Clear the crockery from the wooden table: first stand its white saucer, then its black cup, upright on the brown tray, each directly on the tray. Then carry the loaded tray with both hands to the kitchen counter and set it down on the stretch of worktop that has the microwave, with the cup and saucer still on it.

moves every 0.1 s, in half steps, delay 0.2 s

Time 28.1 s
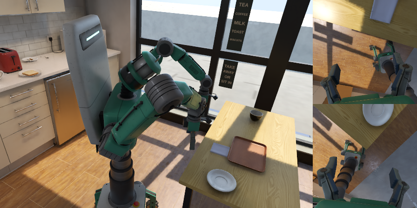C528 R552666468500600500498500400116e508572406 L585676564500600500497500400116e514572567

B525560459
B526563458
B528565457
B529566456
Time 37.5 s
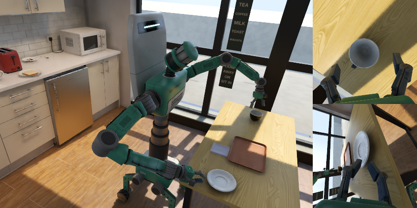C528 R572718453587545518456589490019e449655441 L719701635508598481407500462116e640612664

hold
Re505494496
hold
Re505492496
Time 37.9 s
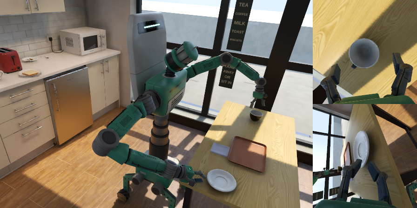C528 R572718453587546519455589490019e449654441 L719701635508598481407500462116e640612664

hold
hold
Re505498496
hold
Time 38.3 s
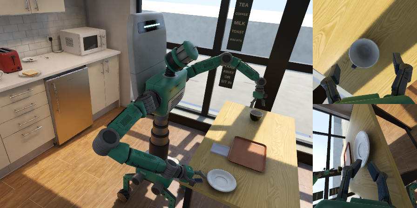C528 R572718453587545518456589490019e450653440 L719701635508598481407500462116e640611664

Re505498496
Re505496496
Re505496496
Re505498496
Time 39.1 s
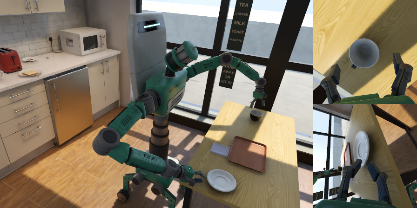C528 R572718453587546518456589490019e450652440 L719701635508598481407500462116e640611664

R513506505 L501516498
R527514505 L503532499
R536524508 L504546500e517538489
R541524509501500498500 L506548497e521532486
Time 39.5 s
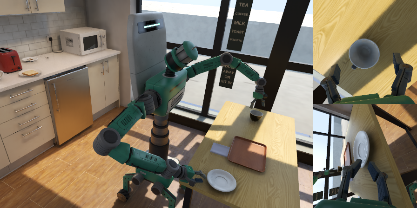C528 R573718453587546518456589490019e451652439 L720702635508598481407500462116e640613663

R545536513 L506544494498502499500
R553552515 L502544496
R556550514 L502530496500500500500
R545538513 L499516497
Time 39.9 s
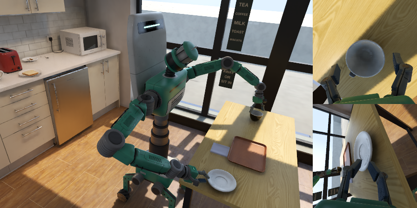C528 R577719454587546519455589488019e457652437 L721712634508598481407500463116e643620662

R525522509 L498504499
hold
hold
R497498501500500500481 L497498501500500500460
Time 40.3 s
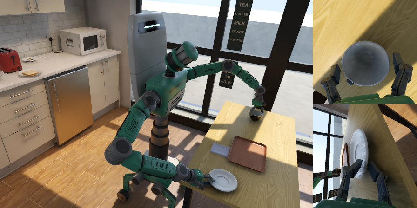C528 R586726456587545519456589491018e464661436 L722718633508598481407500463116e644624660

L497498501500500500460
L499498502500500500460
L499496502
L497496501500500500460
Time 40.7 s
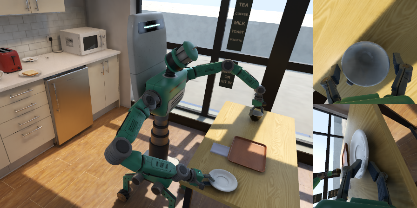C528 R586726456587545519456589491019e464661436 L722718633508598481407500463116e644624660

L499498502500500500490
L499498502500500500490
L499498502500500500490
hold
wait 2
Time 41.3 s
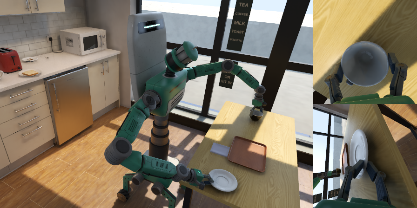C528 R586726456587545519456589491007e464661436 L722717633507598481407500463103e644624660

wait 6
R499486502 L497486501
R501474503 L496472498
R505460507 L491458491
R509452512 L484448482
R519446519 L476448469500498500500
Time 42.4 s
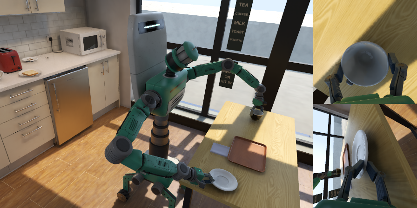C528 R586723456587545519456589491007e464659435 L721715633507598481407500463103e644622661

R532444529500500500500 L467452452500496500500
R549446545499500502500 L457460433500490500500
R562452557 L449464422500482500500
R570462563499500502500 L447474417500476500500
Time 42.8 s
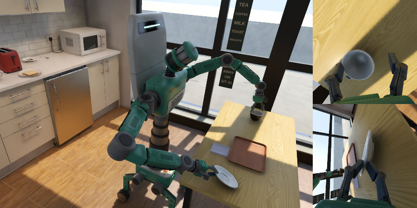C528 R591712461587545519456589491010e468652434 L716704624508598481408500461103e641612659

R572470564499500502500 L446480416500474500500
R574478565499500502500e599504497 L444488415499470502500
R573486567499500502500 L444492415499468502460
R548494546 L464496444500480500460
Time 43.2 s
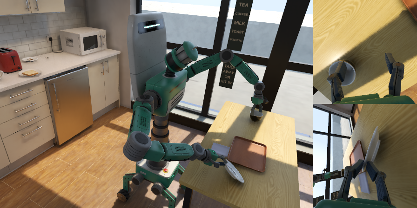C528 R606705474586547518454588490010e485649431 L705700606512598483417501445093e635600647

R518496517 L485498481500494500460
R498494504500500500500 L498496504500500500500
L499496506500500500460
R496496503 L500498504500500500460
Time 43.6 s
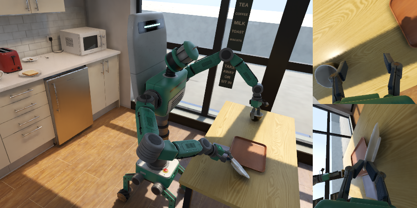C528 R615705481586548518453588490008e499650432 L699699596514598485424500435078e631595636

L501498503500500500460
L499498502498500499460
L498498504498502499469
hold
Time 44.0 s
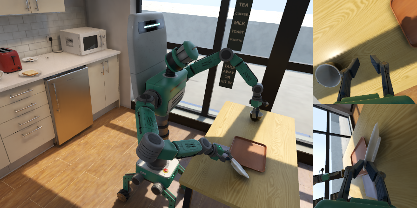C528 R614705481585549518452587490007e499649431 L699699596514598485424501434017e631595636

R501496503 L500496504500500500540
R509496509 L508496515500502500540
R519496519 L515498531500504500540
R530496532498500499500 L525500550500510500540
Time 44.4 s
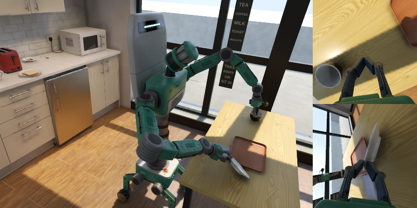C528 R615705482585549518452587490007e499649431 L699699597514598485424501435000e631595637

R542498544 L532500563500514500540
R555498553 L540498574500518500540
R566498559499500502500 L543498580500522500540
R569502565 L544498583497524501540
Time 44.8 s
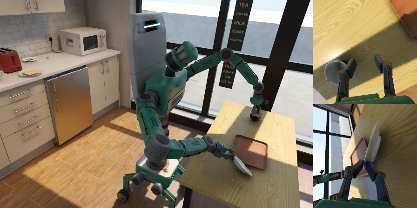C528 R622705488585549518452587490007e508650433 L705699607512598484419501442051e633597644

R571504566499500502500e594510537 L542498582497524501532
R565506560e584514539 L539500576500520500500
R556506551e572516539 L536502567501516498500
R543508539498500499500e554512531 L527506551500510500500
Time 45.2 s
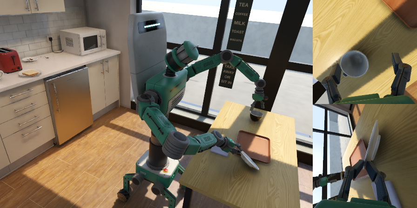C528 R638706502584551517450586490007e528652439 L715700625509598481410499457116e638605658

R530506528e542508527 L520504534
R513504514500500500500e520506513 L507506517501502498500
Re510506507
hold
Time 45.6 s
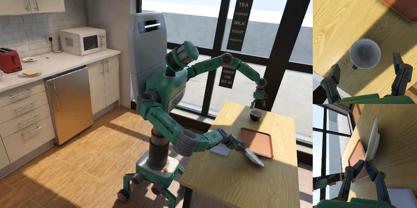C528 R646709509584551517450586489007e540654446 L720702634507598480407499462116e640613663

hold
hold
hold
R496496498 L496496498
R496494495 L496496495
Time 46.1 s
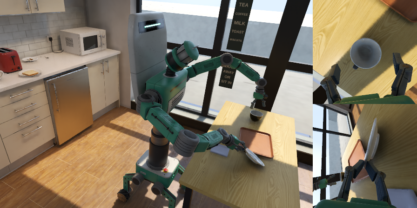C528 R647709510584551517450586489007e541654447 L721702635508598480407500463116e640612664

hold
hold
L496494500
hold
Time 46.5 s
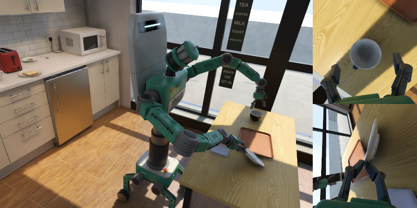C528 R646709509584551517450586489007e540654447 L721702634508598480407500463116e640612663

R492500498
R487506495
R480512491
R474516488
R473522487
R473526487
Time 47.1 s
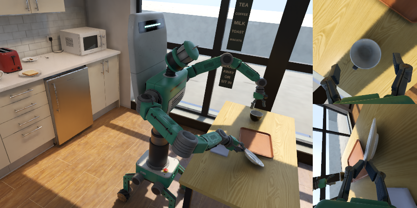C528 R644710508584551517450586489007e538655446 L721702634508598480407500463116e640612663

R474530488
R476532489
R481530492
R485528494
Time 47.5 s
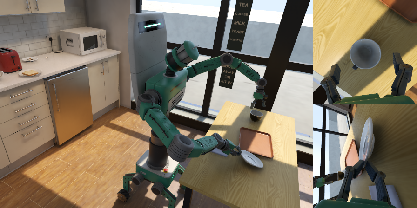C528 R640715506584551517450586489006e534660443 L721702634508598480407500463116e640612663

R490524497
R495520497
R496512498499500502512
hold
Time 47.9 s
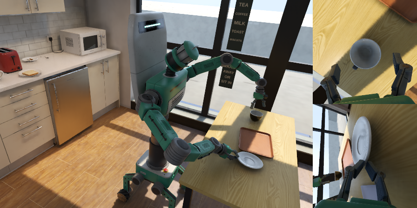C528 R636723505584551517450586489006e531665443 L720702634508598480407500463116e640612663

hold
hold
hold
hold
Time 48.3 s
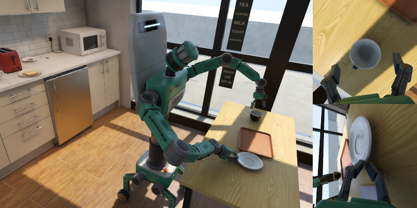C528 R636725505584551517450586489006e531666443 L720702634508598480407500463116e640612663

hold
hold
R489492487501500498500 L496504498
R480486471503500495500 L497514496
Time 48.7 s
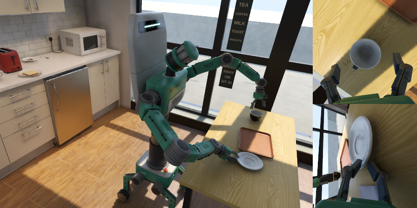C528 R636725505584551517450586489018e531665443 L721702634508598480407500463116e640612663

R470480459502500492500e448510479 L497522496
R468478458503498490500e445508479 L497524496500498500500
R485490469e467508489 L497528496
R506504485502500496500e497510501 L498528495
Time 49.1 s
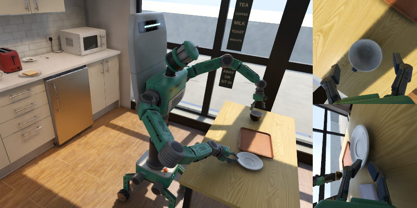C528 R632722498586548518453588490018e524666440 L721706634508598480407500463116e641614663

R523512499 L500530496
R531514506 L500526496
R532512508 L497520496500500500500
R528508506 L497514496
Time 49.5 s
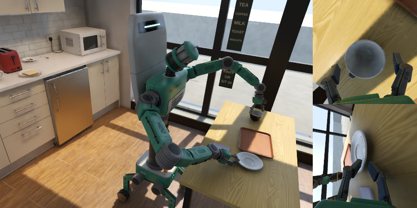C528 R634724496587546518455589491018e522668439 L721713633508598480407500462116e643619661

R522504505 L497510496
R514502503 L497506496
R507500499 L498500499
hold
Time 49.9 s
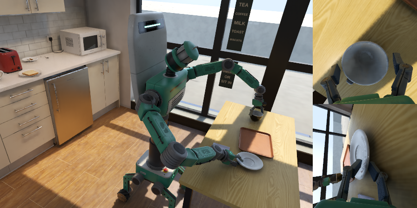C528 R640726497587546518455589491018e527669442 L721717632507598480407499462116e644622660

hold
R497498501501500498482 L496498498500500500460
L496496498500500500460
L498496499500500500460
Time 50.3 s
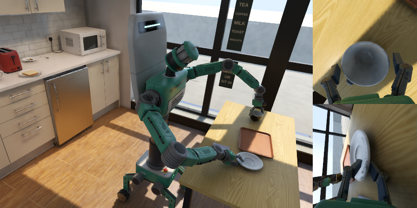C528 R641726497587546518455589491018e528670443 L721717632508598480407500462116e644622660

L497496501
L496496500500500500460
L496496500500500500490
R498496499 L496496500500500500490
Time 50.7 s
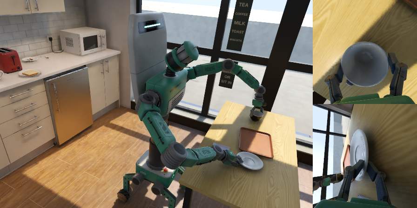C528 R641726497587545518456589491007e528670443 L721717632507598480407499462103e644623660

L496496500500500500490
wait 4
R498488499 L496490500
R498478499 L496484500
R497466501 L496474498501500498500
R498458504 L496468495
R500448504 L493464492
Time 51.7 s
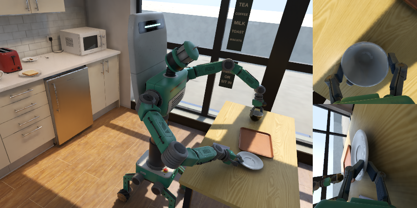C528 R641724497587545518456589491007e528669442 L721717632507598480407499462103e644622660

R501442507 L491462488
R501442507 L490460485
R501444507 L488464484
R502454505 L489470487
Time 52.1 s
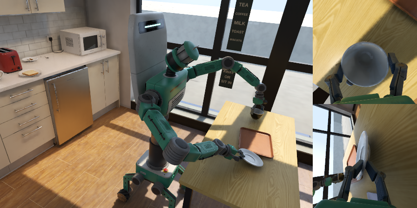C528 R642715498587546518455589491007e529661441 L721711631508598481407500462103e643617660

R502462505 L492474489
R500478504 L494482494
R497488501 L495490497
Re500508500
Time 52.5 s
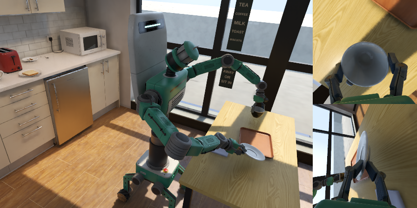C528 R642707500587546518455589491007e531653441 L719706628508598481407500462103e641613659

hold
hold
hold
hold
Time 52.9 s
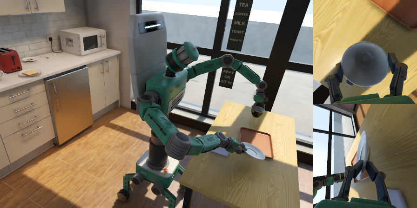C528 R642705500587546518455589491007e531653441 L719705628508598481407500462103e641613659

R503492506 L491486491
R508488514 L485476481
R514482524 L479466468500496500500
R520482529 L470464459502488501500
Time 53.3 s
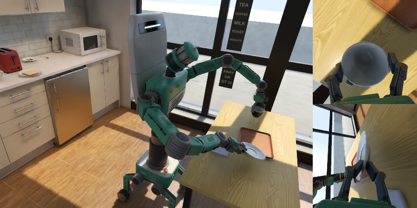C528 R643705500587546518455589491007e531653441 L719705627508598480407500462103e641613659

R528482540498498499500 L468468451502478501500
R535486549498496499500 L467476448500468500500
R544490558500496500500 L469486449500462500500
R549496565501494503500 L468490453500462500500
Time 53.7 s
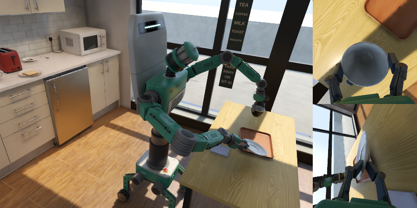C528 R648702507587546519455589490007e538651445 L714699619509598482411500454103e637605654

R551502569498492504500e567496557 L472496455500462500500
R550508568498492504500 L471498457501462498500
R547512564499494502500 L471504457501462498500
R543514560499494502500 L470506454500462500500
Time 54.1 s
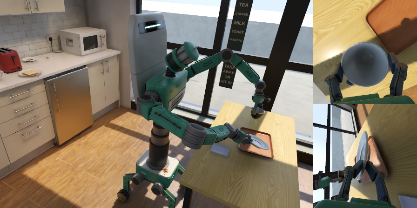C528 R658702519585548522454588488007e552649456 L709698609513598484425499434103e633598644

R536516551499496502500 L469510452500464500500
R530514541 L468514451502466501500
R522512530500498500500 L469514456502476501500
R515510522 L474512463500488500500
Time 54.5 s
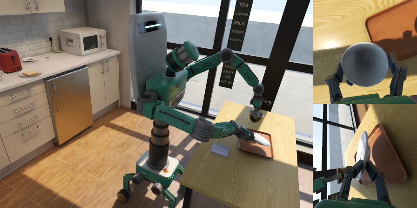C528 R669706534582551525451586485007e563648468 L702701598518598489450500413103e629595630

R507504513 L485506481
hold
L496494500500500500500
hold
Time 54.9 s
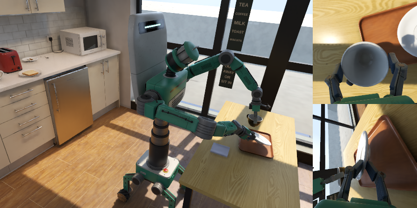C528 R674709539582552526451586484007e568650475 L698704591519598492461500408103e627596621

L496492498
hold
R496500500
R496510500
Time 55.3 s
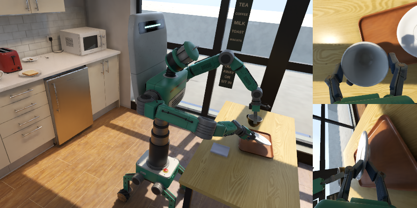C528 R674709539582551526451586484007e568650475 L698704591518598492461500408103e627596621

R498522499
R500530500
R498534499501502498500
R497534501
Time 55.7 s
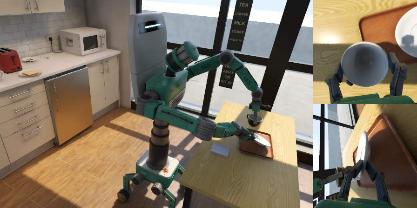C528 R674712539582551526451586484007e568653475 L698704591519598492461500408103e627596621

R497532501
R496530500e501534510
R496524498e499528506
R496518500e502518508
